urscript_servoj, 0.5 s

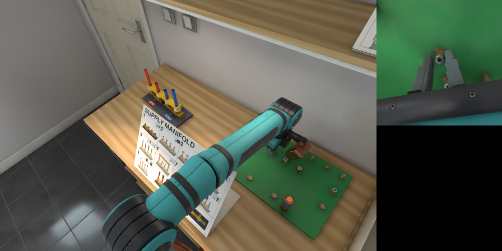R joints -2 10 95 0 75 90, 757 29 40, 0 0 -100, 100 4 0, 19. Base. Camera 269 -177 833, 32 54 -78, 76 -64 -13
servoj([-0.0421, 0.1827, 1.6520, 0.0000, 1.3055, 1.5733])
rq_move(210)
set_base([0.000, 0.000, 0.0000])

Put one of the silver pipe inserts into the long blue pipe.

servoj([-0.0473, 0.1749, 1.6147, 0.0000, 1.3515, 1.5786])
rq_move(236)
